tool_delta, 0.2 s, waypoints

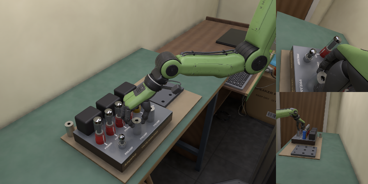R -13 537 582, -1 100 0, -96 -1 -27, 22, tips 15 27 124, 23 63 125, 6 64 125, -10 43 56. Base. Camera 653, -1 58 81, 100 1 0

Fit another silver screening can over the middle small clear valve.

R499499500500500500487t500499500i500501500m500500499r500500501 B500500500
